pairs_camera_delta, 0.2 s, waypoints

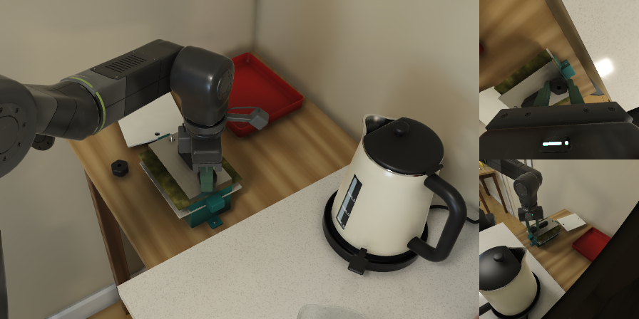R -59 30 961, -3 68 73, 8 73 -68, 33. Camera 838, 3 -68 -73

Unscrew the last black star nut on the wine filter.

position x=+1 y=+1 z=+0 rotation rx=+1.2 ry=-28.9 rz=-31.0 grip=+10
